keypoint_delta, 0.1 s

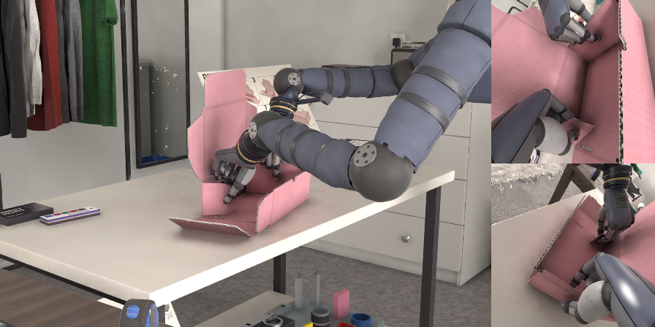R 77 361 1592, 4 99 10, -44 11 -89, 7, tips 14 29 124, 17 57 123, 6 45 63, -10 44 56, -22 41 50. L -38 374 1431, -38 92 10, 20 19 -96, 0, tips 14 -44 121, 16 -55 124, 6 -45 62, -10 -43 56, -22 -42 51. Base. Camera 413, 0 21 98, 100 0 0

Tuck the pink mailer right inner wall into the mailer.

R500498505498502489501500497t500501500i500498500m500500500r500501500l500500500 L497512499503501497503502497t505474487i506529484m500500501r500500500l500500500 B500500500
